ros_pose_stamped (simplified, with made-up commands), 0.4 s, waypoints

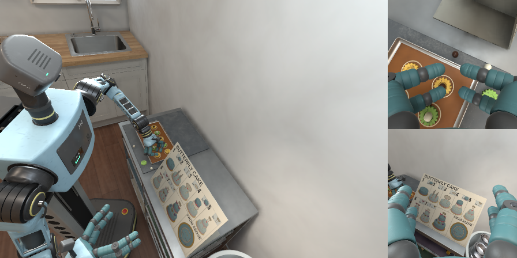R 329 -267 399, 64 77 -7, 76 -60 26, 112, tips 19 -66 131, 19 66 131, -19 66 131, -19 -66 131. L 374 232 61, 47 -34 -82, -58 -81 0, 17, tips 19 17 109, 19 -16 109, -19 -16 109, -19 16 109. Base. Camera 455 -445 988, 10 70 -71, 99 -1 14
right_pose: {position: {x: 0.3293, y: -0.2668, z: 0.3994}, orientation: {x: -0.615, y: -0.397, z: -0.649, w: 0.206}}
right_gripper: {position: 0.1117}
right_thumb: {thumb_x: 0.0186, thumb_y: -0.0658, thumb_z: 0.1312}
right_index: {index_x: 0.0186, index_y: 0.0657, index_z: 0.1312}
right_middle: {middle_x: -0.0186, middle_y: 0.0657, middle_z: 0.1312}
right_ring: {ring_x: -0.0186, ring_y: -0.0657, ring_z: 0.1312}
left_pose: {position: {x: 0.3743, y: 0.2318, z: 0.0612}, orientation: {x: 0.907, y: -0.292, z: 0.288, w: 0.094}}
left_gripper: {position: 0.0168}
left_thumb: {thumb_x: 0.0186, thumb_y: 0.0166, thumb_z: 0.1090}
left_index: {index_x: 0.0186, index_y: -0.0164, index_z: 0.1094}
left_middle: {middle_x: -0.0186, middle_y: -0.0164, middle_z: 0.1094}
left_ring: {ring_x: -0.0186, ring_y: 0.0164, ring_z: 0.1091}
base: {forward: 0.0000, left: 0.0000, turn_left: 0.000}

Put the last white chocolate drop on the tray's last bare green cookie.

right_pose: {position: {x: 0.3294, y: -0.2671, z: 0.3993}, orientation: {x: -0.615, y: -0.397, z: -0.650, w: 0.206}}
left_pose: {position: {x: 0.3579, y: 0.1471, z: 0.0405}, orientation: {x: 0.837, y: -0.467, z: 0.249, w: 0.141}}
left_index: {index_x: 0.0186, index_y: -0.0164, index_z: 0.1097}
left_middle: {middle_x: -0.0186, middle_y: -0.0166, middle_z: 0.1095}
left_ring: {ring_x: -0.0186, ring_y: 0.0166, ring_z: 0.1092}
base: {forward: -0.0001, left: 0.0000, turn_left: 0.000}
